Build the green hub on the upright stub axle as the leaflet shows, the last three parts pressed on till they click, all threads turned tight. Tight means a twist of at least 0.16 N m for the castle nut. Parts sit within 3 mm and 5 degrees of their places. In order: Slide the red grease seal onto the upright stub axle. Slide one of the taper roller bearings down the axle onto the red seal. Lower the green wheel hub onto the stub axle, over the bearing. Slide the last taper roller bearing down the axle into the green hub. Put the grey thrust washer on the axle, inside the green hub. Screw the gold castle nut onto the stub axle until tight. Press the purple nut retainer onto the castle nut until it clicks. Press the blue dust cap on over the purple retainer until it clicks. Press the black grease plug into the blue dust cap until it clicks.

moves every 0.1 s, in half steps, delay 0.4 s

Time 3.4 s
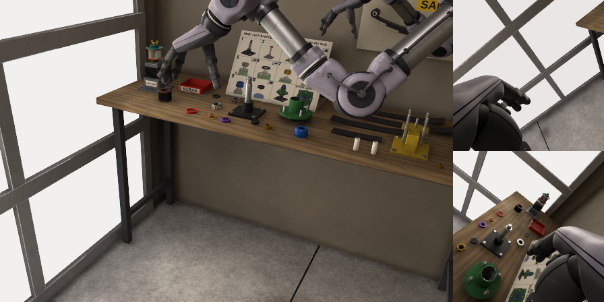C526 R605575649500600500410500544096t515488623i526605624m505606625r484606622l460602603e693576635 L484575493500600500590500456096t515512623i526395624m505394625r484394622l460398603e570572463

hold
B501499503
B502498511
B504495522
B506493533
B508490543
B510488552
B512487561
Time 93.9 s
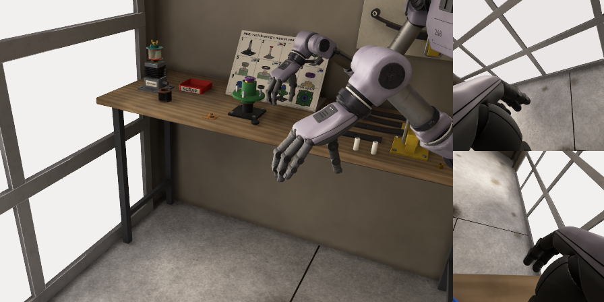C526 R560634619500600500419500442063t515508625i524586625m505586625r489540566l473538559e654611647 L542598432500600500599500511096t515512623i526395624m505394625r484394622l460398603e631594452

R526524492500488498500
R508510497
hold
R500500500500500500500
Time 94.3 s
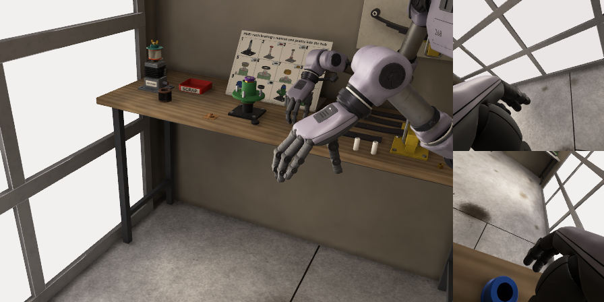C526 R574647614499600500433500426063t515508625i524586625m505586625r489540566l473538559e667612646 L542598432500600500599500511096t515512623i526395624m505394625r484394622l460398603e631594452

hold
R500510500t500503500i500497500m500496500
R500528500t500507500i499493500m500493500
R502534498t500510500i499490500m500490500
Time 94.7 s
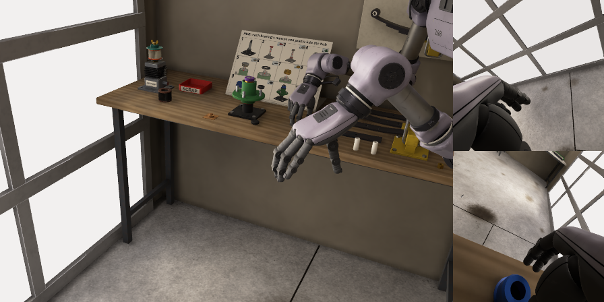C526 R575649614500600500434500425063t515508625i524586625m505586625r489540566l473538559e668612645 L542598432500600500599500511096t515512623i526395624m505394625r484394622l460398603e631594452

R502526500t500511500i499490500m500490500
R500514500t500510500i499490500m500489500
Rt500499500i500496500m500499500
Rt501518496i499492498m500492497r500500498l500500499
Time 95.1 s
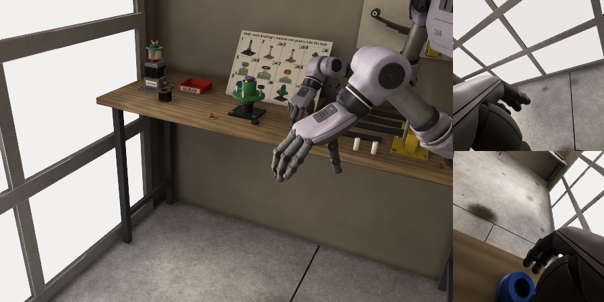C526 R575653614500600500434500425050t515514625i523579626m505579626r489540566l473538559e669613643 L542598432500600500599500511096t515512623i526395624m505394625r484394622l460398603e631594452

Rt503538487i499483495m500484493r500500497l500500497
Rt505550478i498476492m500477490r500500497
Rt506548479r500500497l500500498
R500492500t507549478i498472492m500474490r500500497l500500498
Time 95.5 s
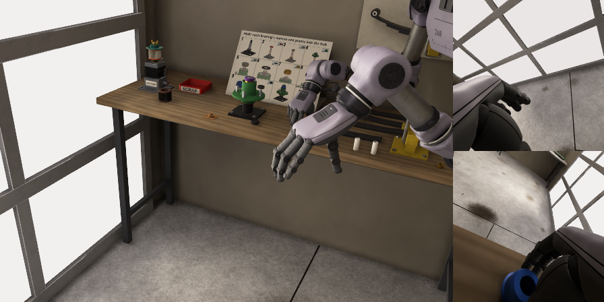C526 R575655613500600500434500425042t515517625i523574626m505574625r489540566l473538559e669614642 L542598432500600500599500511096t515512623i526395624m505394625r484394622l460398603e631594452

R500474500r500500497l500500498
R486452505t506542483i498476493m500477492r500500497l500500498
R465430513t505536488i498480495m500481494r500501497l500501498
R441420522m500481493r500501497l500501498
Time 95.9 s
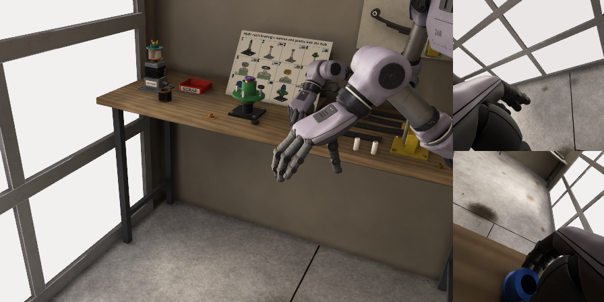C526 R575654614500600500434500425039t514520624i523574625m505574625r489540562l473538556e669613642 L542598432500600500599500511096t515512623i526395624m505394625r484394622l460398603e631594452

R428422527l500501498
R420424530
R420426530t505536487r500501499l500501499
R420430534
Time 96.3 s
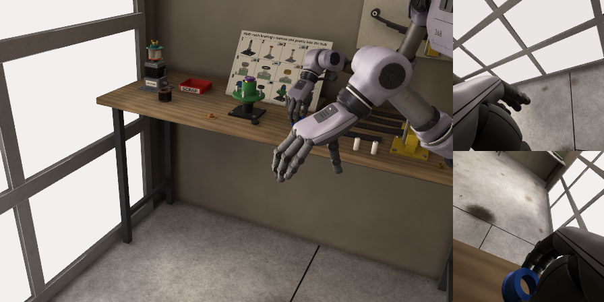C526 R568641616500600500434500425039t514520624i523574626m505574625r488541558l473539553e660610650 L542598432500600500599500511096t515512623i526395624m505394625r484394622l460398603e631594452

R423434542t506539486i498478494m500480493r500502499l500501499
R428442555
R433454573t506543483i498476493m500478492
R444468590t506547479i498474492m500476490
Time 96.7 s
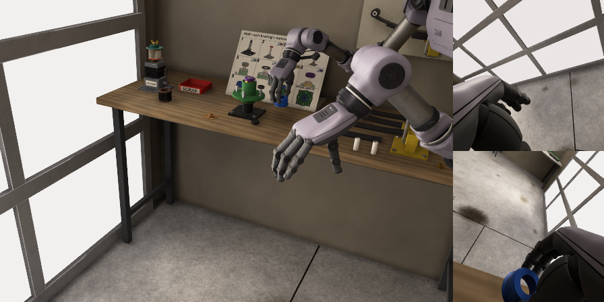C526 R551625623500600500434501425039t514519624i523574626m505573625r488542556l472540552e640604655 L542598432500600500599500511096t515512623i526395624m505394625r484394622l460398603e631594452

R457484599t506549477i498472491m500475489
R465494603
R469500604
R474500590
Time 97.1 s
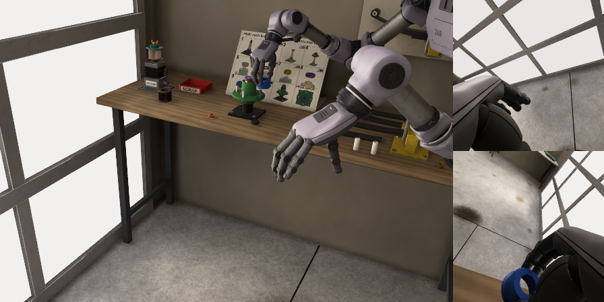C526 R536614639501600500434500425039t515519624i523574626m505573625r488543555l472540551e626594660 L542598432500600500599500511096t515512623i526395624m505394625r484394622l460398603e631594452

R483500565
R490500533
R497500512t506546480i498474492m500476490
Rt504539486i498478494m500480493
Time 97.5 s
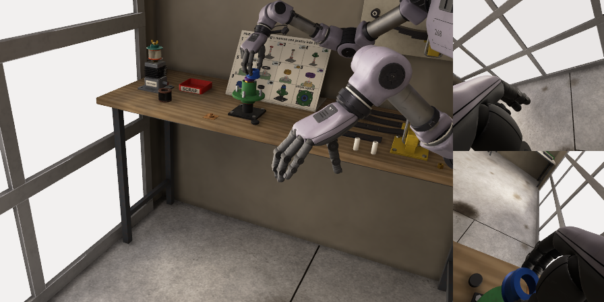C526 R530614660500600500434500425039t515520624i523574626m505573625r488543555l472540551e620584665 L542598432500600500599500511096t515512623i526395624m505394625r484394622l460398603e631594452

Rt504536488i498479495m500481494
hold
R500506500m500481493
R498512500496500500500
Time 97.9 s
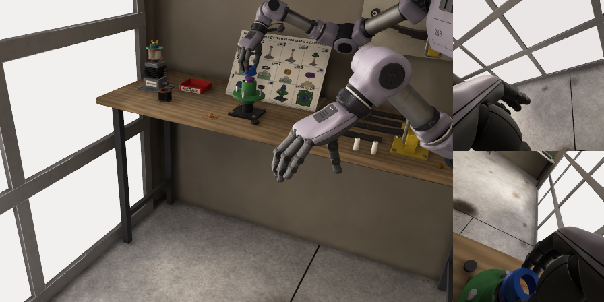C526 R528614665500600500434500425039t515520624i523574626m505573625r488543555l472540551e618583665 L542598432500600500599500511096t515512623i526395624m505394625r484394622l460398603e631594452

R498518502
R498520502498500500500
R500522500
R500522498
R502526496t505542484i498478493m500480492
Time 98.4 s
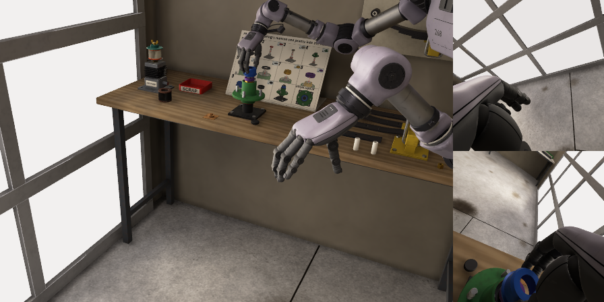C526 R528616665500600499434499425039t515519624i523574626m505573625r488543555l472540551e618583665 L542598432500600500599500511096t515512623i526395624m505394625r484394622l460398603e631594452

R502518500t504541485
R500508502t503537487i498480494m500482493
Rm500482494
Rt504539485i498479494m500481493
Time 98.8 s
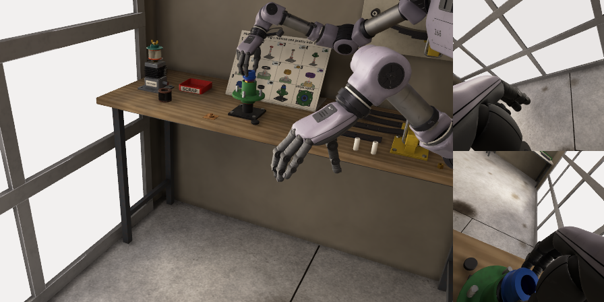C526 R528620665500600498434499425039t515519624i523573626m505573625r488543555l472540551e618584664 L542598432500600500599500511096t515512623i526395624m505394625r484394622l460398603e631594452

Rt505544482i498477493m500479492
Rt506548479i498474492m500477491
R502508500t504541485i498478494m500480493
R506518498t504539486i498479494m500481493
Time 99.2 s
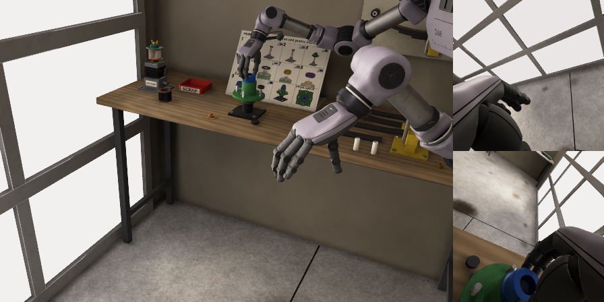C526 R528621665500600498434499425039t515519624i523573625m505573625r488543555l472540551e618585664 L542598432500600500599500511096t515512623i526395624m505394625r484394622l460398603e631594452

R510528497t505543483i498477493m500479492
R514540495t506548479i498474492m500477491
R516542495t506549478i498473492m500475490
Ri498474492
R512526497m500476491
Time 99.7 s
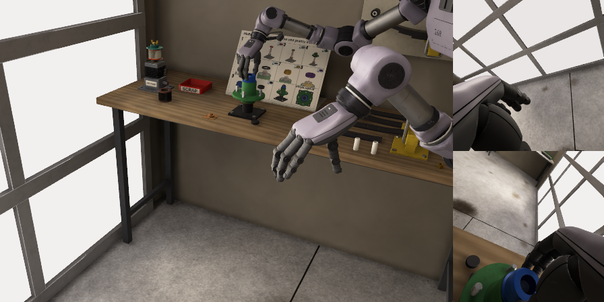C526 R528622665500600499434499425039t515519624i523573625m505573625r488543555l472540551e620585664 L542598432500600500599500511096t515512623i526395624m505394625r484394622l460398603e631594452

R506506500
R502498502
hold
hold
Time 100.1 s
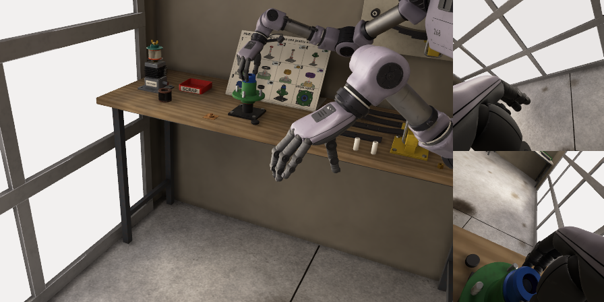C526 R528623665498600499434498425038t513519624i523573625m505572624r488543555l472540551e620586664 L541598432500600500599500511096t515512623i526395624m505394625r484394622l460398603e631594452

hold
hold
R502498502t503527493i499486497m500487496
Rt501500500i500499500m500499500
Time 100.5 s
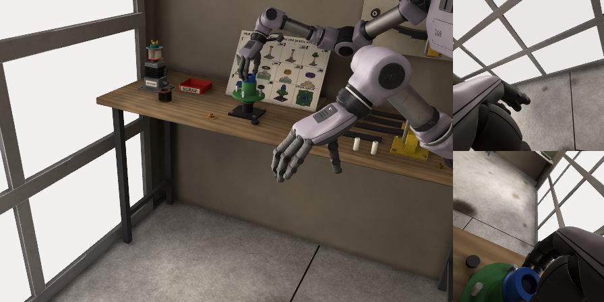C526 R528623665500600498434498425039t513519624i523573625m505572625r488543555l472540551e619585664 L542598432500600500599500511096t515512623i526395624m505394625r484394622l460398603e631594452

Rt500499500i500501500m500501500
R502496502
R502482500
R504466496t502511499i500496499m500497499r501497510l501498508
R506452475t503522496i499490498m500491498r500497508l501498506
R512450447t504528493i499488498m500489497r500499503l500499503
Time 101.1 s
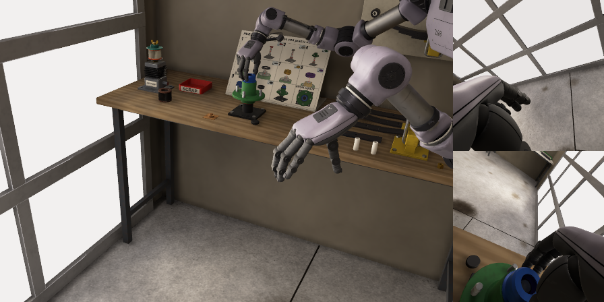C526 R528622665500600498434499425043t513517624i523575625m505575625r488543555l472540551e619585664 L542598432500600500599500511096t515512623i526395624m505394625r484394622l460398603e631594452

R518478421i499490498m500491497r500500497l500500498
R522516408500500500500t499485503i500506501m500505502r500500503l500500503
R517560425i501509502r500499505
R511590453500500500500
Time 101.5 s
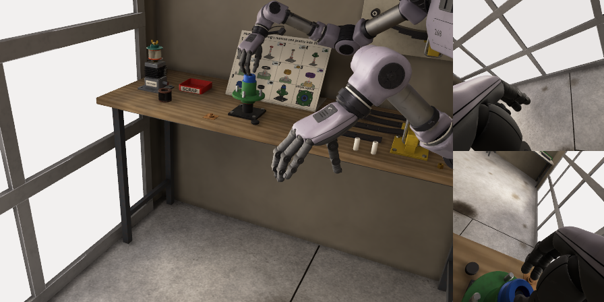C526 R530613659500600499434499425015t516537621i522566624m505567623r489541563l473538557e621584665 L542598432500600500599500511096t515512623i526395624m505394625r484394622l460398603e631594452

R506606472l500500501
R504610478502500500500
R505606480
R505598482
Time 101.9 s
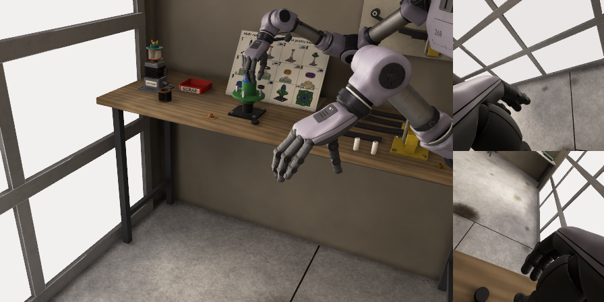C526 R533624644500600499434499425032t515524624i523571625m505571625r489540566l473538559e625594659 L542598432500600500599500511096t515512623i526395624m505394625r484394622l460398603e631594452

R505576488
R501550492
R500522496
R500506500
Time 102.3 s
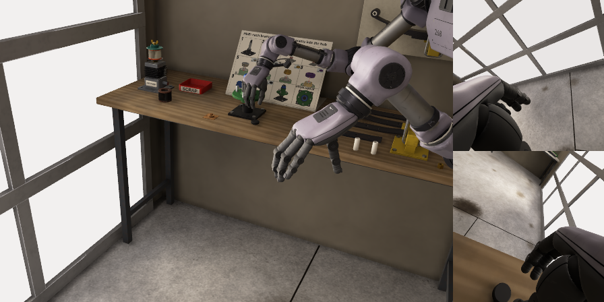C526 R534647639500600500434500425035t515522624i523572625m505572625r489540566l473538560e628603649 L542598432500600500599500511096t515512623i526395624m505394625r484394622l460398603e631594452

hold
hold
R500514498
R500526498
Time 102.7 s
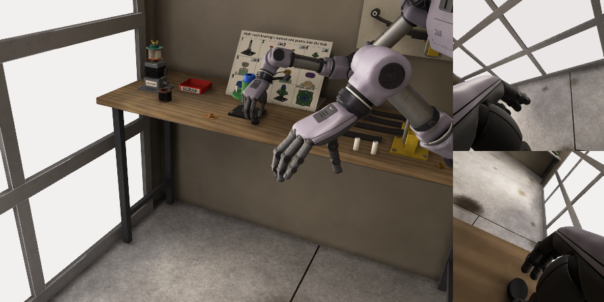C526 R535653638500600500434500425035t515522624i523572625m505572625r489540566l473538560e628604646 L542598432500600500599500511096t515512623i526395624m505394625r484394622l460398603e631594452

R500524498
R504522498l500500502
hold
Rl500500505
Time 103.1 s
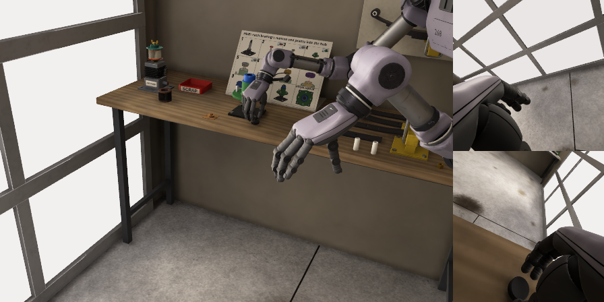C526 R534655638499600500434500425035t515522624i523572625m505572625r489540566l473538557e628605645 L542598432500600500599500511096t515512623i526395624m505394625r484394622l460398603e631594452

hold
Rl500500506
R506516498i500499500m500499500l500499507
Rt500504500i500496500m500495500l500499505
R506518498t500508500i499492500m500492500
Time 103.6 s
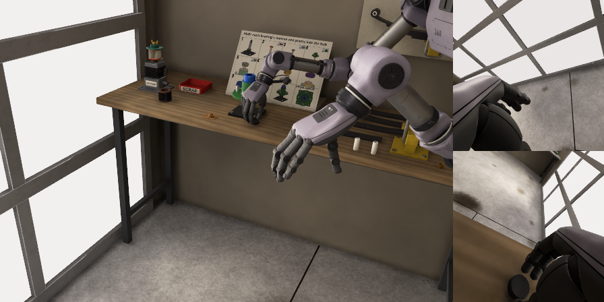C526 R534656639498600502434500425035t515522624i523572625m505571625r489540566l473538555e628605645 L542598432500600500599500511096t515512623i526395624m505394625r484394622l460398603e631594452

Rt500510500i499491500m500495500
R508516497t500503500i500496500m500495500
Rt500499500i500499500m500499500
R506514498t501504499i500497499m500498499r500500499l500500504
R506500498t501506499r500500497l500500502
R506482498t501507499i500496499m500497499l500501501
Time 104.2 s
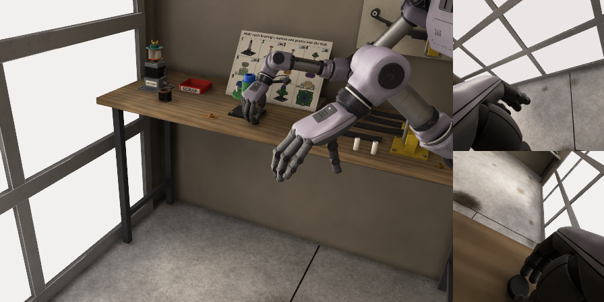C526 R533656639497600502434500425022t515528624i522565626m505565625r489540566l473538555e628605645 L542598432500600500599500511096t515512623i526395624m505394625r484394622l460398603e631594452

R502450502i500496499r500500497l500501499
R497416510t500504499i500497500m500497500r500500497
R495404516t499497501i500501501m500502501r500500503l500499504
R497400518
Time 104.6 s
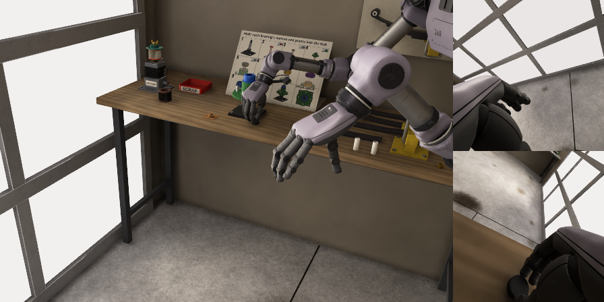C526 R534655638499600501434500425017t515531624i522563625m505562624r489540564l473538556e628605645 L542598432500600500599500511096t515512623i526395624m505394625r484394622l460398603e631595452

R495400520t500501500i500499500m500499500r500500503l500499503
R496408524t500500501i500499500m500500501r500500501l500500501
R497446516t500501500i500498500m500501500
Ri500501500m500501500
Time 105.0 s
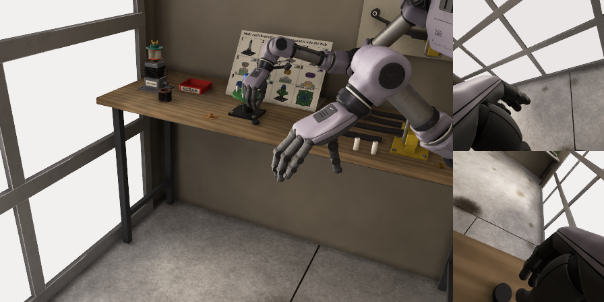C526 R534638641500600500434500425013t515533624i522561625m505561625r489540564l473538558e627599653 L542598432500600500599500511096t515512623i526395624m505394625r484394622l460398603e631594452

hold
Ri500501500m500499500
R498500500
hold
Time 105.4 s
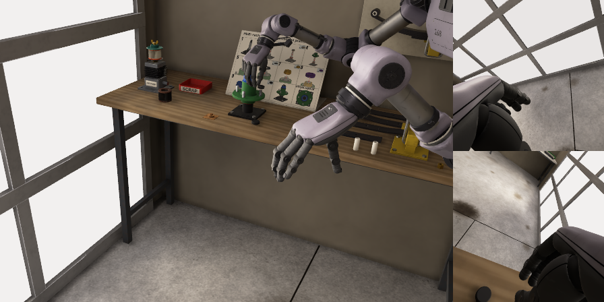C526 R533622645500600500434500425013t515533624i522560625m505562625r489540566l473538559e625594659 L542598432500600500599500511096t515512623i526395624m505394625r484394622l460398603e631594452

hold
R502516496500496500500t500496500i500503500m500504500
R503538492502492502500t500493500i501507500m500507500
R505568486502488504500t500490500i501510500m500510500
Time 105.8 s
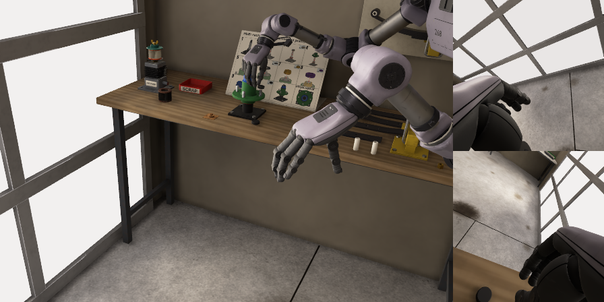C526 R533622644500600500434500425013t515533624i522561625m505561625r489540566l473538559e625594659 L542598432500600500599500511096t515512623i526395624m505394625r484394622l460398603e631594452

R509592481502484506500t500491500i501508500m500508500
R509604479504480506500
R509596481504480506500
R507576485504484504500
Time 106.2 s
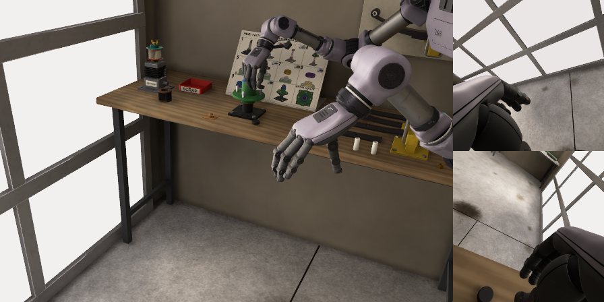C526 R533628643499600501437500422023t515528624i522566625m505566625r489540566l473538559e626597656 L542598432500600500599500511096t515512623i526395624m505394625r484394622l460398603e631594452

R505550490502490504500
R502522496
hold
hold
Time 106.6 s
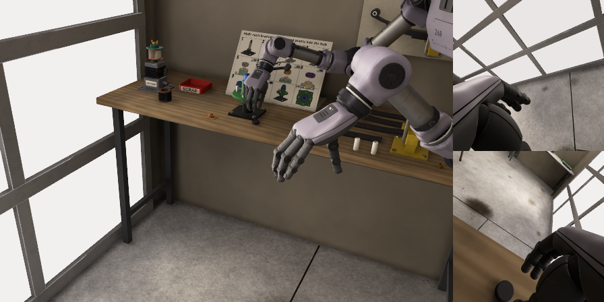C526 R535649639495600503449500414037t515521624i523573625m505572625r489540566l473538560e627603648 L542598432500600500599500511096t515512623i526395624m505394625r484394622l460398603e631594452

R500500500
R500502500
R498514498
R498524496
